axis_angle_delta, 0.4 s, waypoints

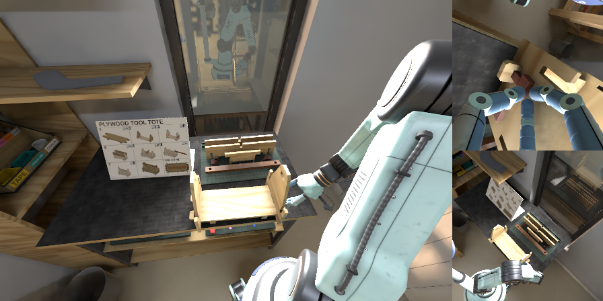R 236 -157 99, 13 56 -82, 26 78 57, 8, tips 0 -13 146, 10 6 147, -10 5 147. Base. Camera 45 181 696, 65 -25 -72, -37 -93 0

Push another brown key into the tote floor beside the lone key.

position: 0.1 0.3 -1.9; gripper: 0.0; thumb: 0.0 0.7 0.0; index: -0.6 -0.4 0.0; middle: 0.7 -0.3 0.0
base: 0.0 0.0 0.0
